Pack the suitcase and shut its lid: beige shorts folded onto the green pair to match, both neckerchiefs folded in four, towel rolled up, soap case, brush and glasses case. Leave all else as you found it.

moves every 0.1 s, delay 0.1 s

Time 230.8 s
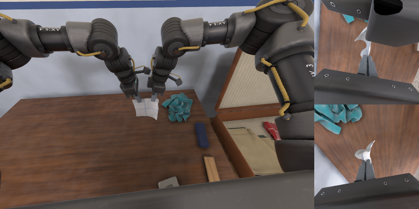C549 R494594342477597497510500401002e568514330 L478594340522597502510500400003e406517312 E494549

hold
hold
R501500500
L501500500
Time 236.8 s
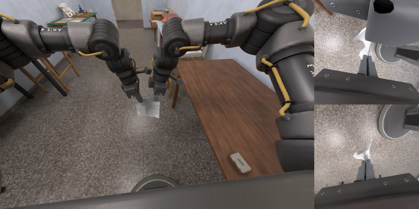C549 R495595342478597497511500401002e570514330 L478595340523597503511500401003e408517312 E494549

hold
B500500500
hold
B496500500
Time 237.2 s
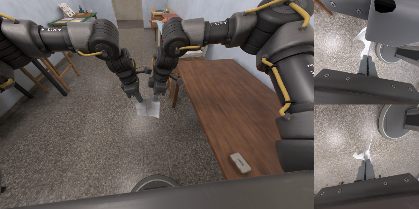C549 R495595342478597497511500401002e570514329 L478595340523597503511500401003e407517312 E494549

B488500502
B479500502
B470500500
B462500499
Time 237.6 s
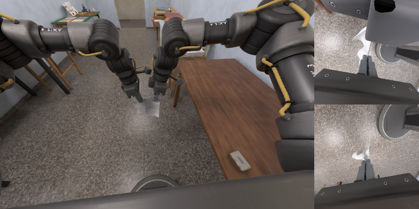C549 R495595342478597497511499401002e570514330 L478595340523597502511500401003e408517313 E494549

B454501501
B448501503
B443501505
B436500508
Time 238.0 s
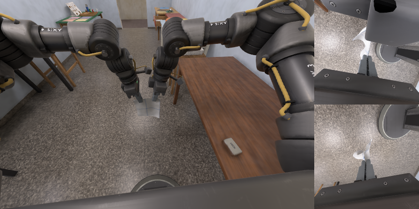C549 R495595342478597497511500401002e570514332 L478595340523597503511500401003e407517315 E494549

B431500510
B429500510
B429501510
B427500511
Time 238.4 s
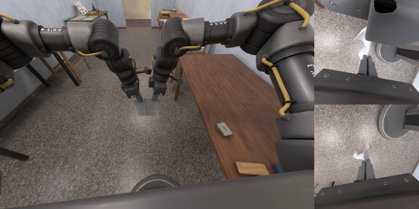C549 R495594342478597498511500401002e570514334 L478594340523597503511500401003e408517317 E494549

B426500514
B428500514
B430500512
B434500512
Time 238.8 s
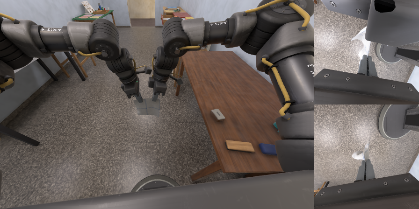C549 R495595342478597497511500401002e570514333 L478595340523597503511500401003e408517317 E494549

B439500511
B444500511
B451500510
B459500508
